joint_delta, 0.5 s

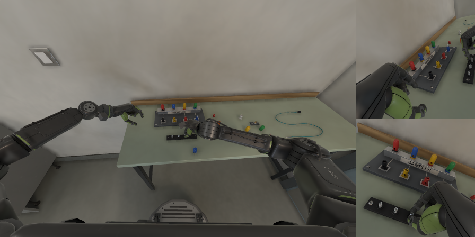R joints 55 36 -79 112 27 -65 86, 471 -38 33, 0 32 -95, 100 1 0, 0, tips 15 36 124, 16 54 126, 6 44 68, -10 40 60, -21 40 54. L joints 57 62 -71 91 121 -36 -32, 520 219 93, 0 -45 -89, -77 57 -29, 22, tips 15 -21 124, 15 -73 125, 6 -44 74, -10 -40 66, -21 -39 60. Torso joints 472. Base. Camera 102 2 579, 66 0 -75, 1 -100 0

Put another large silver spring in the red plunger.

R610476515360693580315500t501506499i501494498m500500499r500501499l501500500 L499499500499501500499500t500500500i500500500m500500500r500500499l500500500 T501 B500500500
